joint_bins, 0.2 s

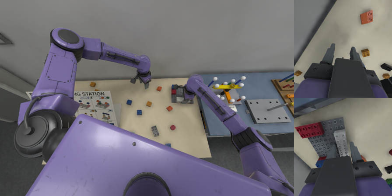R joints 46 24 113 79 -97 -102 154, 513 -106 40, 1 0 -100, -96 -29 0, 44. L joints 95 35 51 91 -68 -64 36, 508 189 82, 0 0 -100, -57 -82 0, 50. Torso joints 823. Base. Head 20 64. Camera 107 21 757, 41 15 -90, 34 -94 0

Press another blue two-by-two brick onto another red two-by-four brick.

128 129 128 129 128 128 129 118 129 129 128 129 127 128 129 136 128 128 128 128 128 128
